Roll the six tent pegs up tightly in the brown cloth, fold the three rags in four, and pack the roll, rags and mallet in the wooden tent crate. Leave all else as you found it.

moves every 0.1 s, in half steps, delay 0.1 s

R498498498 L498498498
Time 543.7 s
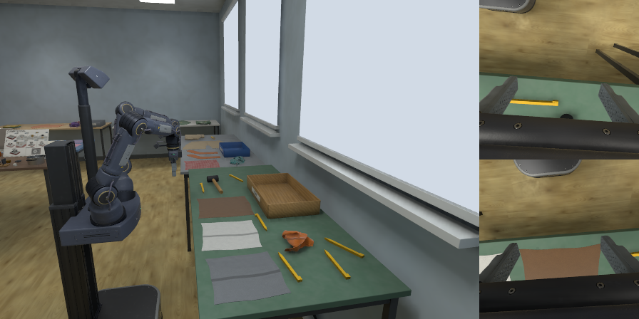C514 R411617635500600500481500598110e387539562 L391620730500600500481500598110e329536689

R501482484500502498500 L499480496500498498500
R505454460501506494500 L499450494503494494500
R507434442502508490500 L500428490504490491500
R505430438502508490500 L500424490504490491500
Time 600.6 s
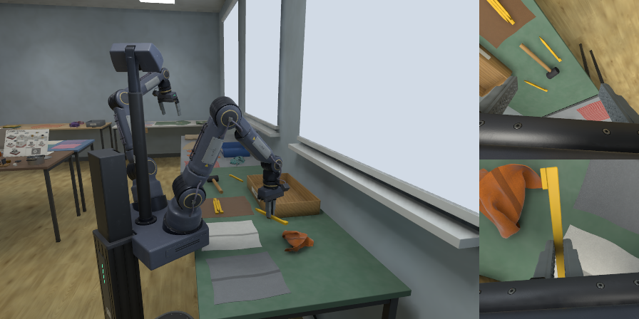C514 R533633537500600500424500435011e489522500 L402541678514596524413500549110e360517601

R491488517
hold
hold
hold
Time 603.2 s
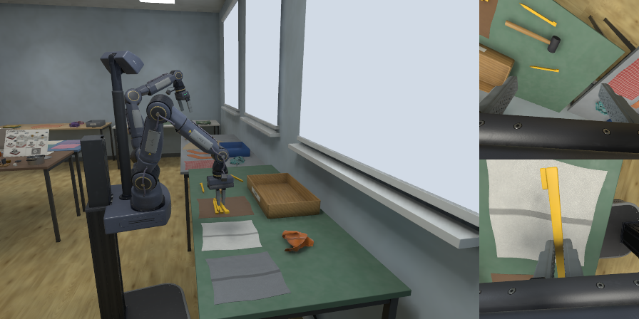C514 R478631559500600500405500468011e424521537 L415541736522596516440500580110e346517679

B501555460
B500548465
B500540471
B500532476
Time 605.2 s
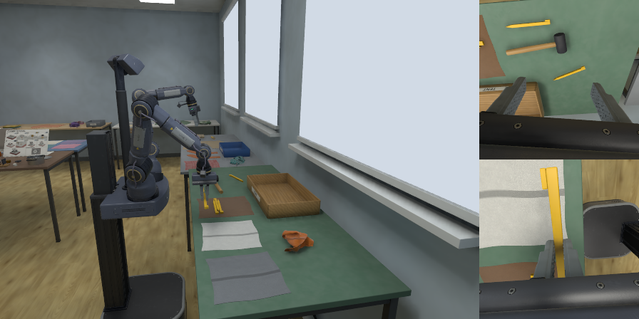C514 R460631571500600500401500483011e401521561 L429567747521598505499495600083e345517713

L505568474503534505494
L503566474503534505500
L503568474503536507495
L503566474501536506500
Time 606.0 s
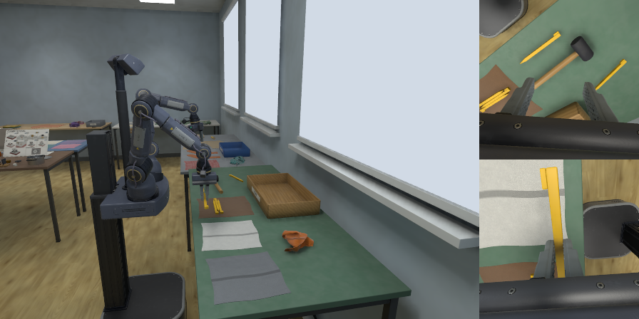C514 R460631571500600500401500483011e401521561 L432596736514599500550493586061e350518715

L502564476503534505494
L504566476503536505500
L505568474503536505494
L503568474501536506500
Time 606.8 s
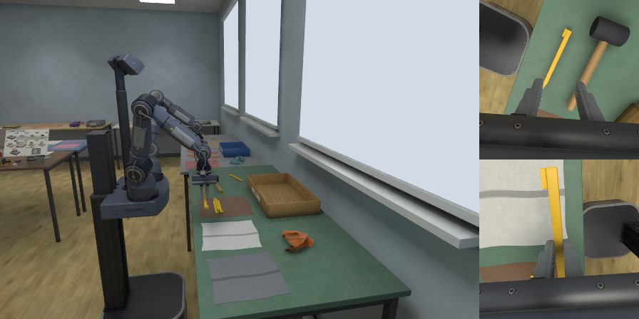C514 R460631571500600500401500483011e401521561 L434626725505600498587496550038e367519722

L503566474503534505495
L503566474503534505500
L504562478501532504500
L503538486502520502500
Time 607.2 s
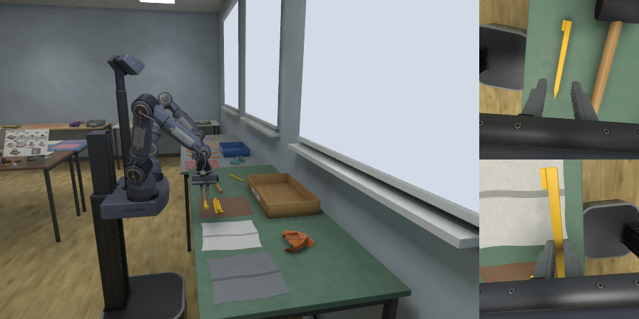C514 R460631571500600500401500483011e401521561 L435640720501600500597499526032e380523725

L499512496500508500500
hold
hold
hold
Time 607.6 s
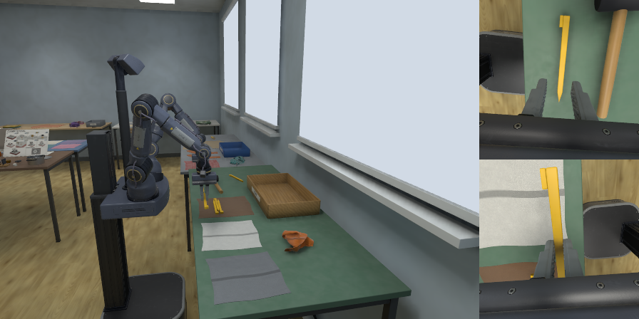C514 R460631571500600500401500483011e401521561 L435643719500600500598500519032e385525726

hold
L500498502
L502498502
L500500502
hold
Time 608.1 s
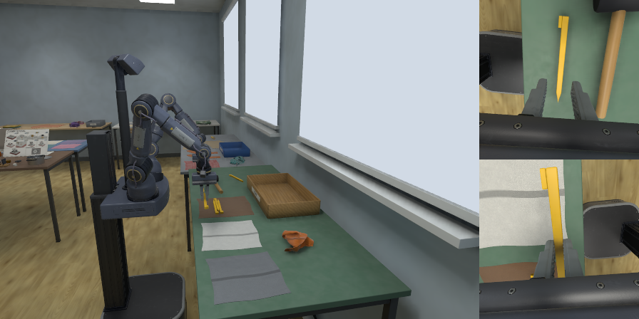C514 R460631571500600500401500483011e401521561 L436643719500600500598500520032e385525726

hold
hold
L500518502500500500497
L500540502
L500550502
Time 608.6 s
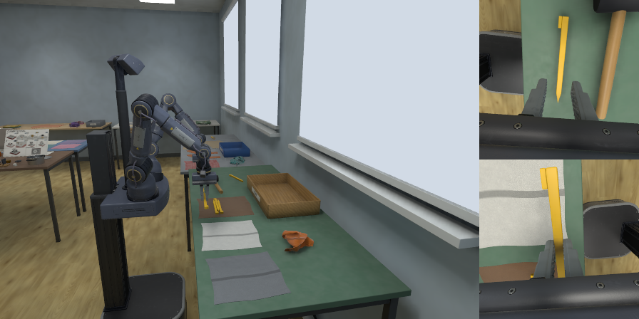C514 R460631571500600500401500483011e401521561 L436645719500600499598500520032e386526727

L500548502
L500548502
L500548502502498498497
L501548504
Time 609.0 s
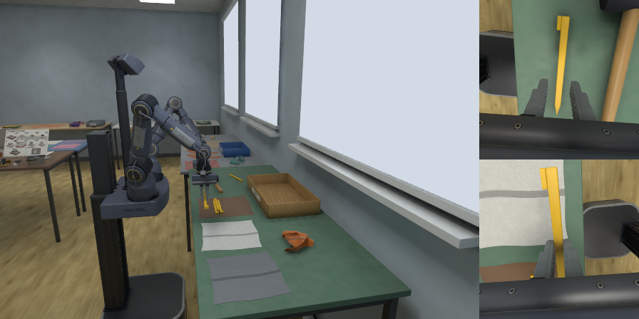C514 R460631571500600500401500483011e401521561 L436656720500600499598500520029e395531729

L500548502
L500548502
L498544500
L498526500
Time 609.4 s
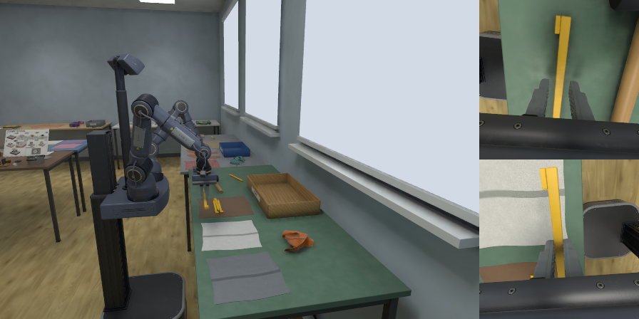C514 R460631571500600500401500483011e401521561 L437666720500600500598500521026e404537729

L498508500
hold
hold
L498498500500500500474
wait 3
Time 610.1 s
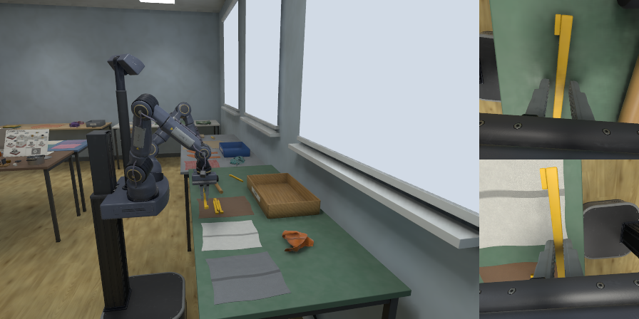C514 R460631571500600500401500483011e401521561 L437670720500600500598500521026e407539728

hold
hold
hold
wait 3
L501468492
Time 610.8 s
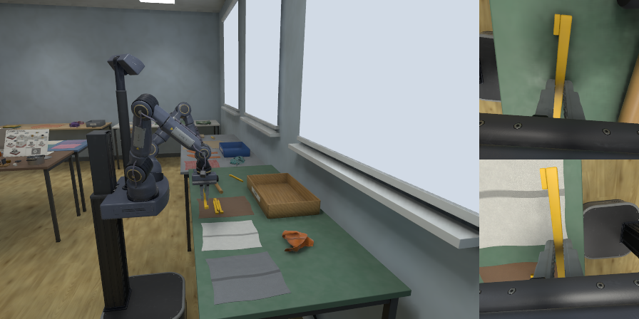C514 R460631571500600500401500483011e401521561 L437670720500600500598500521011e407539728

L506438479
L513438452
L521456429
L527468420
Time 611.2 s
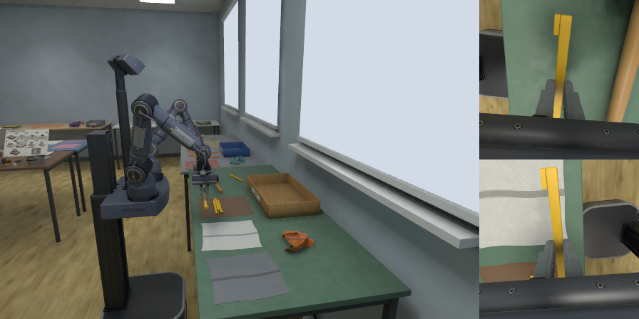C514 R460631571500600500401500483011e401521561 L438661715501600500598499521011e402533726

L530472416
L530482414
L532492414
L534498413
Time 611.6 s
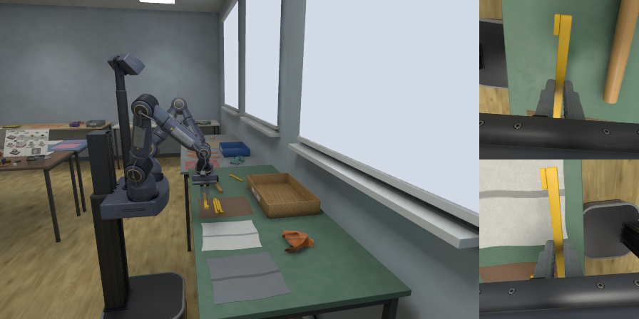C514 R460631571500600500401500483011e401521561 L445655697500600501598500521011e405531717

L534498413500502500500
L534498413
L534498415
L534498417498500500500
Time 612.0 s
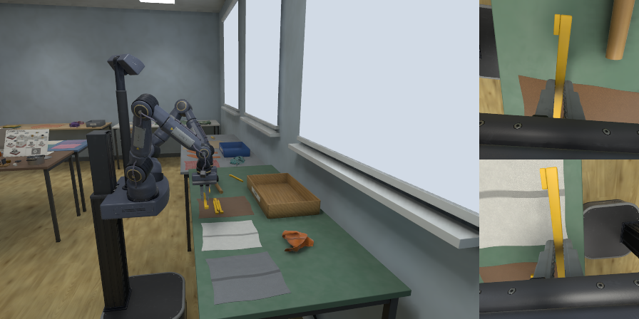C514 R460631571500600500401500483011e401521561 L452655679500600501598500520011e414534706

L534498415
L534498415
L531498420
L519498451
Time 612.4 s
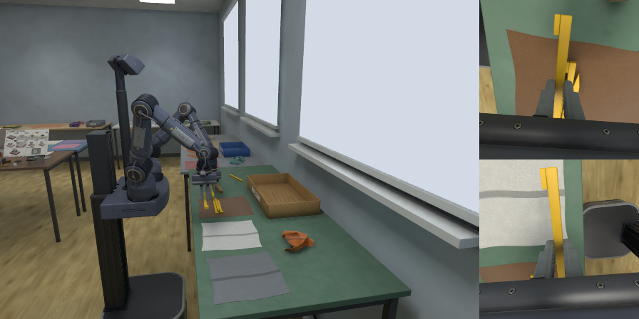C514 R460631571500600500401500483011e401521561 L460655660500600500598500520011e421538696

hold
hold
hold
hold
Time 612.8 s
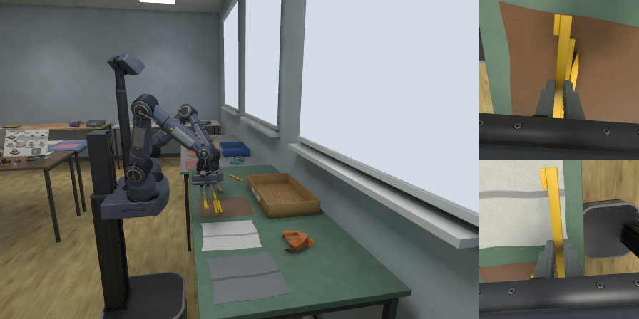C514 R460631571500600500401500483011e401521561 L463654654500600500598500520011e422540692

hold
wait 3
L499506496
L500514488500502500500
L501518484
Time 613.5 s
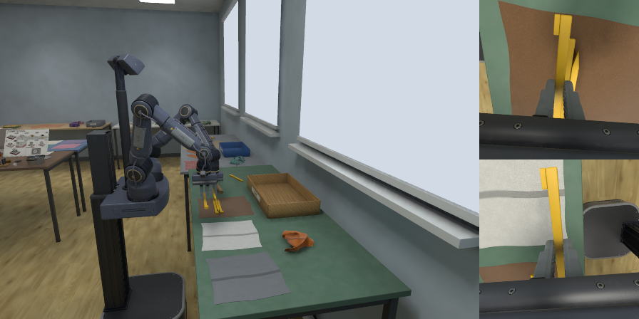C514 R460631571500600500401500483011e401521561 L463656653500600500598500520011e423540691

L501516484
L501516486
L501516486
L501516486
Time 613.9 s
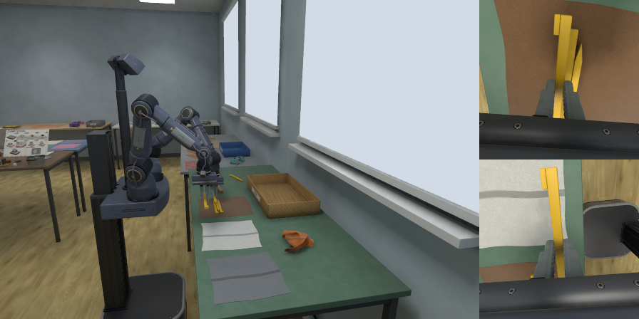C514 R460631571500600500401500483011e401521561 L463659650500600500598500519011e425543688

L501516486
L500518488
L500518490500502500500
L501518496
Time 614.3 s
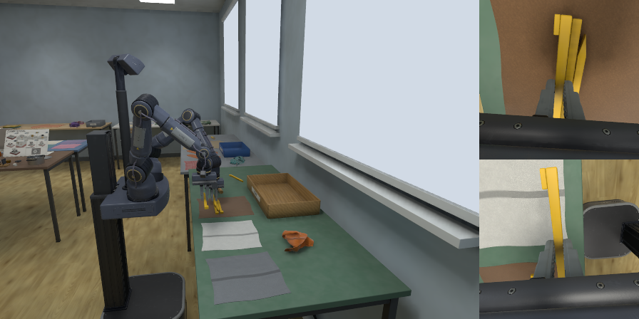C514 R460631571500600500401500483011e401521561 L464664647500600500598500519011e428546685

L500520500
L498512502
hold
hold
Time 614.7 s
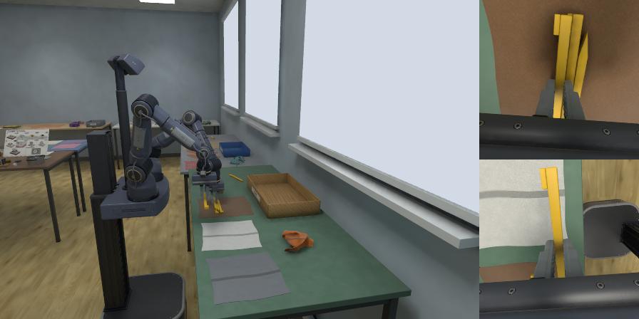C514 R460631571500600500401500483011e401521561 L464667646500600500598500518011e429549684

hold
L498500502500500500510
L498500502500500500509
hold
hold
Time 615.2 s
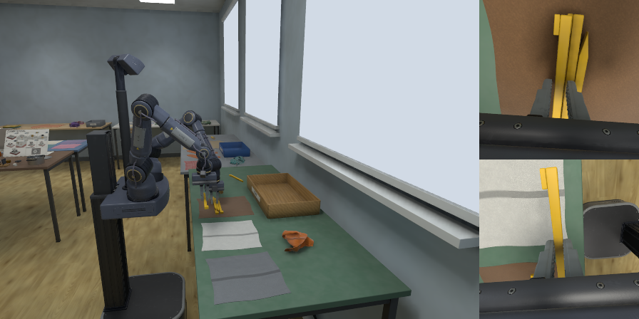C514 R460631571500600500401500483011e401521561 L464667646500600500598500518021e429549683

hold
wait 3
L501466516
L504436535
L507430560
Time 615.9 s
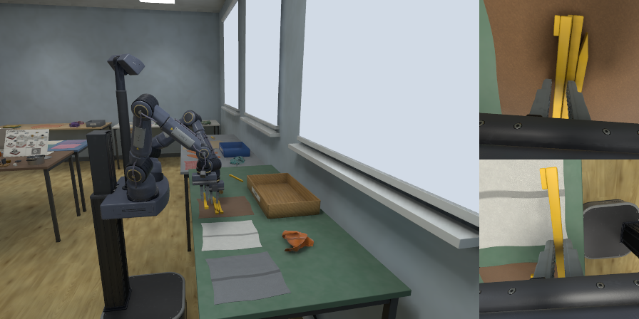C514 R460631571500600500401500483011e401521561 L464665647499600500598501518020e428547685

L510448579500500500503
L512456590
L513460594500498500500
L515474594500494500500
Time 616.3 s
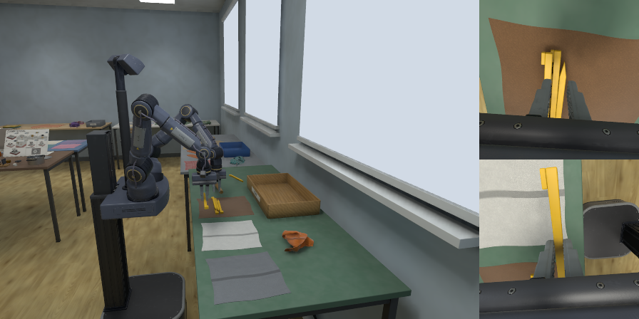C514 R460631571500600500401500483011e401521561 L467652662500600500598500518023e422540698

L519488597500492500500
L520496599500490500500
L520496599500490500500
L520496599500492500503
